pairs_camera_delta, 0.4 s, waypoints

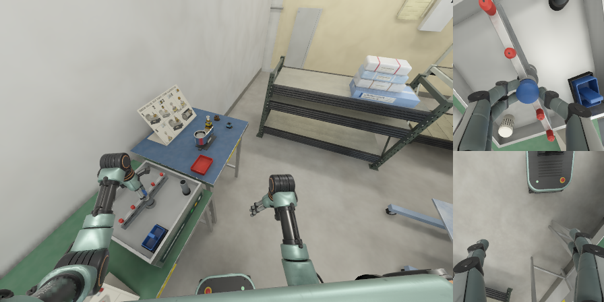R 190 274 708, 0 68 74, -100 5 -5, 126, tips 0 -75 146, 12 74 147, -12 74 147. L -399 200 729, 0 68 73, 64 57 -52, 26, tips 0 22 145, 12 -21 146, -12 -21 147. Base. Camera 1661, 0 -68 -74

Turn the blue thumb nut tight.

R: position x=+0 y=+0 z=+0 | L: position x=-2 y=+0 z=-1 rotation rx=+0.0 ry=+33.9 rz=+36.9 grip=-15 thumb thumb_x=+0 thumb_y=-15 thumb_z=-5 index index_x=+0 index_y=+11 index_z=-3 middle middle_x=+0 middle_y=+12 middle_z=-3 | base forward=+0 left=+0 turn_left=+0.0
